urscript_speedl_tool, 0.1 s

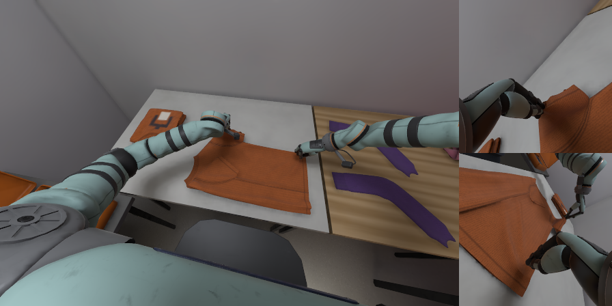R 283 540 326, 3 99 14, -97 -1 23, 0, tips 11 42 102, 18 38 104, 4 41 104. L -23 507 449, 4 99 16, -19 17 -97, 0, tips 12 -40 104, 19 -44 106, 4 -36 104. Base. Head 12 52. Camera 1388, -2 84 54, 100 2 0

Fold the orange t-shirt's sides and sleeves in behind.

speedl(in_tool([0.030, 0.004, -0.027, -0.04, -0.18, 0.01]), a=5) # right
rq_move(255) # right
set_thumb([-0.015, -0.070, 0.045]) # right
set_index([0.010, 0.052, 0.033]) # right
set_middle([-0.005, 0.024, 0.017]) # right
speedl(in_tool([-0.006, 0.066, -0.072, 0.20, -0.05, -0.03]), a=5) # left
rq_move(255) # left
set_thumb([0.000, 0.000, 0.000]) # left
set_index([0.000, 0.000, 0.000]) # left
set_middle([0.000, 0.000, 0.000]) # left
set_base([0.000, 0.000, 0.00])
set_head([0.00, 0.00])
